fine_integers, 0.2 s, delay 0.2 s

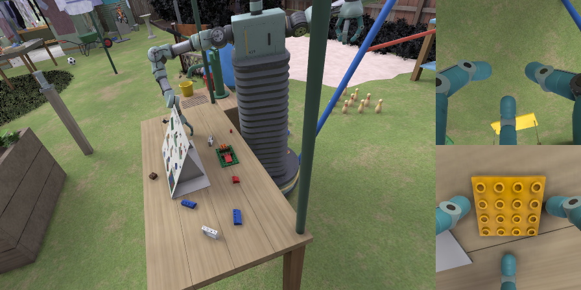R 229 -521 14, -1 0 -100, -86 50 0, 84, tips 0 -50 147, 43 25 146, -43 25 146. L 306 359 469, 0 0 -100, -88 -47 0, 40, tips 0 28 147, 24 -14 147, -24 -14 147. Base. Camera 1417 -140 802, -79 -12 -60, -2 99 -16
22895,-52053,1432,15639,-27189,-44,8355,0,-5032,14682,4308,2479,14624,-4266,2473,14615,30576,35856,46885,-26923,16173,-10,3955,0,2776,14662,2417,-1382,14687,-2383,-1417,14675,0,0,0

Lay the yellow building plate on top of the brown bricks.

22891,-52053,1060,15757,-27120,87,4550,0,-3416,13697,3107,1751,13925,-2873,1631,13716,30582,35818,46894,-26919,16171,-1,3983,0,2777,14658,2503,-1401,14770,-2353,-1388,14677,-12,1,0
